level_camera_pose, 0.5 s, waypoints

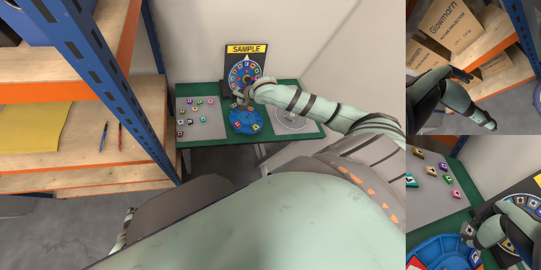R 167 538 430, 0 100 0, -45 0 89, 11, tips 13 22 104, 13 53 105, 6 36 55. L -281 822 -45, 0 100 0, 42 0 -91, 81, tips 13 10 103, 18 -89 104, 3 -90 105. Base. Camera 903, 3 89 45, 100 -4 0
R542634357500600500455500589011t500500500i500500500m500500500 L430706239500600500542500409081t500500500i500500500m500500500 B500500500

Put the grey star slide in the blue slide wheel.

R547639358500600500442500581000t501510497i502490497m500500499
